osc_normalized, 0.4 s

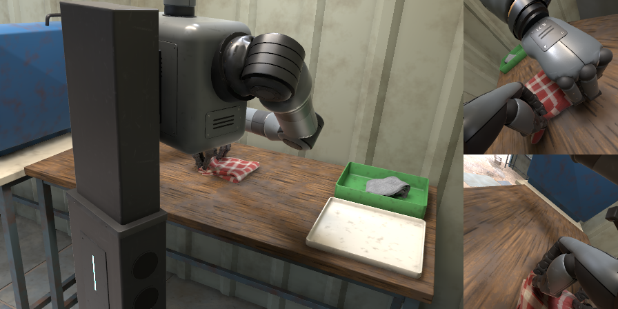R 372 274 24, 0 -1 -100, -26 96 -1, 0, tips 16 32 123, 23 47 124, 6 47 124, -13 48 121. L 478 307 25, -1 2 -100, -29 96 2, 0, tips 17 -42 123, 24 -57 124, 6 -54 125, -13 -49 121. Base. Camera -504 -685 587, 68 63 -37, 70 -71 6

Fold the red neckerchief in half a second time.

[-0.008, 0.027, 0.001, 0.000, 0.000, 0.000, 0.47, -0.021, -0.242, 0.079, 0.020, 0.239, 0.057, 0.000, 0.186, 0.035, -0.008, 0.124, 0.000, -0.012, 0.027, 0.001, 0.000, 0.000, 0.000, 0.47, -0.025, 0.297, 0.096, 0.018, -0.187, 0.049, 0.000, -0.151, 0.026, -0.014, -0.140, 0.009, 0.000, 0.000, 0.000]
